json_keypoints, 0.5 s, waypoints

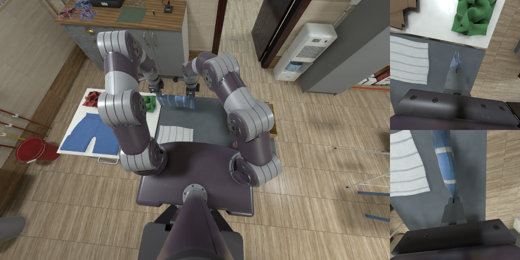R 482 72 1023, 0 -1 -100, 100 1 0, 2. L 483 279 1023, 0 0 -100, 100 0 0, 2. Base. Camera -1 7 1713, 36 3 -93, 9 -100 0
{"right": {"points": [481.5, 73.2, 1143.3, 470.4, 72.0, 1023.3, 492.6, 72.1, 1023.3]}, "left": {"points": [482.8, 278.6, 1143.1, 494.2, 278.6, 1023.2, 472.0, 278.7, 1023.1]}, "base": [0.0, 0.0, 0.000]}

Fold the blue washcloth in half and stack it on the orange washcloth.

{"right": {"points": [481.8, 73.3, 1143.2, 471.5, 71.9, 1023.2, 492.1, 72.0, 1023.2]}, "left": {"points": [482.7, 278.2, 1143.6, 493.6, 278.2, 1023.6, 472.4, 278.3, 1023.5]}, "base": [-10.1, -57.1, 0.000]}
